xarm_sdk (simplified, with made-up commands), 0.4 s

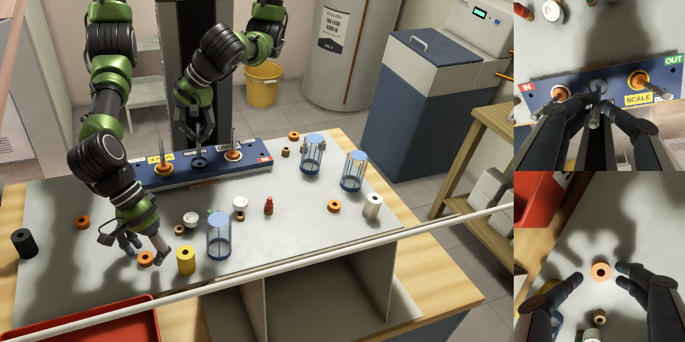R 701 -230 42, 0 0 -100, -70 -71 0, 45, tips 0 -32 145, 12 30 147, -12 31 147. L 445 -82 139, 2 1 -100, -20 -98 -2, 0, tips 0 8 145, 12 -9 147, -12 -4 146. Base. Camera 1239 -172 722, -72 23 -66, 26 96 5
right.set_servo_cartesian([700.6, -229.5, 42.5, -179.9, -0.2, -44.5])
right.set_gripper_position(303)
right.move_thumb(0.0, -31.6, 145.3)
right.move_index(11.5, 30.4, 146.9)
right.move_middle(-11.5, 30.7, 146.9)
left.set_servo_cartesian([444.5, -81.7, 138.9, -179.0, -0.9, -11.4])
left.set_gripper_position(0)
left.move_thumb(0.0, 8.4, 145.3)
left.move_index(11.5, -8.9, 147.0)
left.move_middle(-11.5, -4.2, 145.9)
base.move(0.0, 0.0, 0.0)

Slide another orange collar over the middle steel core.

right.set_servo_cartesian([700.3, -230.0, 32.0, -179.8, -0.2, -44.5])
right.set_gripper_position(201)
right.move_thumb(0.0, -24.1, 145.3)
right.move_index(11.5, 21.4, 146.9)
right.move_middle(-11.5, 21.9, 146.9)
left.set_servo_cartesian([443.6, -81.9, 124.8, -177.3, -2.1, -11.5])
left.move_thumb(0.0, 4.7, 144.0)
left.move_index(11.5, -4.8, 145.5)
left.move_middle(-11.5, -2.3, 145.6)
